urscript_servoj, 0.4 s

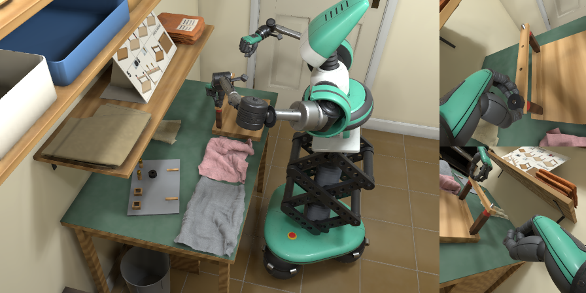R joints -5 66 26 90 128 -69 -70, 477 -417 163, 31 41 -86, 53 68 51, 0, tips 35 65 102, 20 42 64, 5 40 64, -10 38 59, -22 37 55. L joints 122 37 -112 105 103 -40 2, 506 3 174, 0 -1 -100, -48 88 -1, 26, tips 17 -25 124, 25 -66 125, 5 -67 125, -10 -42 56, -22 -41 51. Torso joints 199. Base. Camera 133 1469 1286, 18 -72 -67, -97 -25 0
servoj([-0.0937, 1.1459, 0.4573, 1.5788, 2.2422, -1.1978, -1.2276]) # right
rq_move(255) # right
set_thumb([0.035, 0.065, 0.102]) # right
set_index([0.020, 0.042, 0.064]) # right
set_middle([0.005, 0.040, 0.064]) # right
set_ring([-0.010, 0.038, 0.059]) # right
set_little([-0.022, 0.037, 0.055]) # right
servoj([2.1272, 0.6539, -1.9607, 1.8407, 1.7941, -0.6959, 0.0430]) # left
rq_move(185) # left
set_thumb([0.017, -0.025, 0.124]) # left
set_index([0.025, -0.066, 0.125]) # left
set_middle([0.005, -0.067, 0.125]) # left
set_ring([-0.010, -0.042, 0.056]) # left
set_little([-0.022, -0.041, 0.051]) # left
set_torso([0.199])
set_base([0.000, 0.000, 0.0000])

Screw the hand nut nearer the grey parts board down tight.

set_thumb([0.035, 0.065, 0.103]) # right
set_ring([-0.009, 0.037, 0.059]) # right
set_little([-0.021, 0.037, 0.055]) # right
servoj([2.0809, 0.6544, -1.9114, 1.8079, 1.8674, -0.7333, -0.1192]) # left
rq_move(224) # left
set_thumb([0.019, -0.063, 0.108]) # left
set_index([0.021, -0.046, 0.118]) # left
set_middle([0.006, -0.048, 0.117]) # left
set_ring([-0.010, -0.043, 0.056]) # left
set_little([-0.021, -0.041, 0.052]) # left
set_base([0.000, 0.000, -0.0001])
